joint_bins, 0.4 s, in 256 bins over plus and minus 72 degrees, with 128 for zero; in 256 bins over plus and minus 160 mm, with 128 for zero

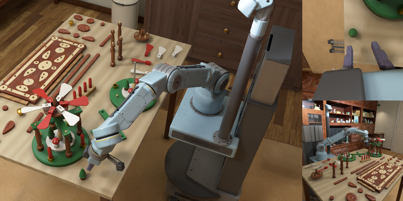R joints -65 56 14 48 -54 82 43, 355 655 84, 32 8 -94, 25 -97 1, 42. Torso joints 371. Base. Camera -42 1327 1163, 20 -69 -69, -93 -35 8

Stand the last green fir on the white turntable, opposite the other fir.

126 133 127 118 127 133 123 148 128 128 128 128
